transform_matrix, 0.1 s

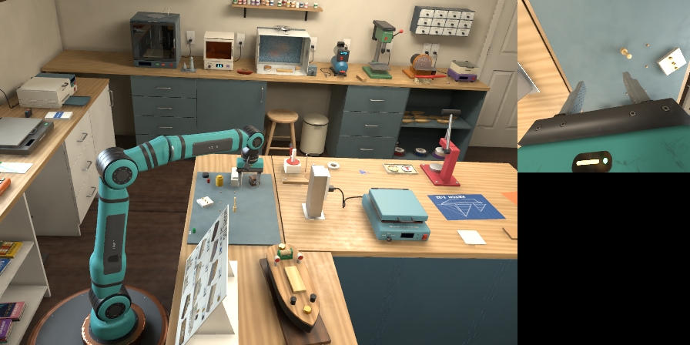R 611 329 142, 0 -1 -100, -100 -4 0, 67. Base. Camera 537 -1240 1127, 6 86 -51, 100 -4 6
matrix: 0.037 -0.999 0.001 0.611 -0.999 -0.037 -0.007 0.329 0.007 -0.001 -1.000 0.142; gripper: 0.067
base: 0.000 0.000 0.000

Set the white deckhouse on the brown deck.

matrix: 0.002 -1.000 0.000 0.596 -1.000 -0.002 0.001 0.406 -0.001 0.000 -1.000 0.133
